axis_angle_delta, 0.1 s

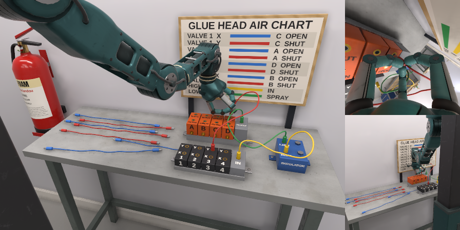R 608 -226 106, 16 -62 -77, 12 -76 64, 7, tips 0 -7 131, 12 7 136, -13 7 136. Base. Camera -189 -326 534, 80 35 -48, 37 -93 -5

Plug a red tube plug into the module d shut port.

position: -0.1 -0.1 -0.4; rotation: -0.09 -0.91 -0.39 0.4; gripper: 0.0; thumb: 0.0 0.1 0.0; index: -1.0 -0.5 -0.8; middle: 0.9 -0.6 -0.8
base: 0.0 0.0 0.0
